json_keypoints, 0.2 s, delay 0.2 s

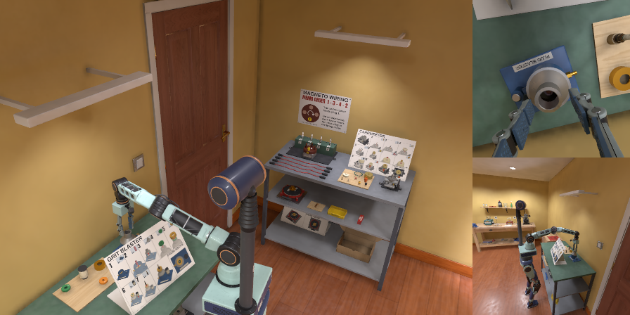R 710 -162 977, 3 0 -100, 15 99 0, 58. Base. Camera -415 1130 2307, 32 -82 -48, -93 -37 1
{"arm": {"points": [706.2, -162.3, 1097.0, 704.4, -201.1, 976.9, 715.9, -123.8, 977.2]}, "base": [0.0, 0.0, 0.000]}

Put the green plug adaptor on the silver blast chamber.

{"arm": {"points": [698.8, -143.5, 1124.9, 705.1, -181.8, 1004.8, 692.9, -104.6, 1005.1]}, "base": [0.0, 0.1, 0.000]}
